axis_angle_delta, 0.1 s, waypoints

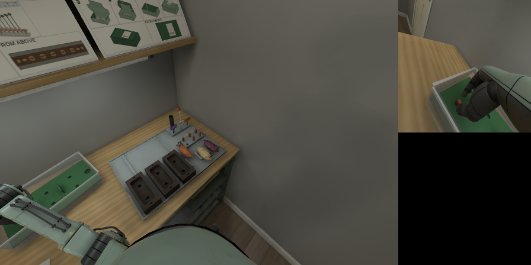R 466 615 77, 1 6 -100, 43 90 6, 10, tips 20 35 148, 21 77 150, 8 51 85, -13 48 76. Base. Camera 108 -21 748, 68 -19 -71, -27 -96 0

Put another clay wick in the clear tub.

position: 0.8 -2.1 2.9; rotation: -0.90 0.42 0.08 0.1; gripper: 1.1; thumb: 0.0 0.0 0.0; index: 0.0 0.0 0.0; middle: 0.0 0.1 0.3; ring: 0.0 0.0 0.2
base: 0.0 0.0 0.0
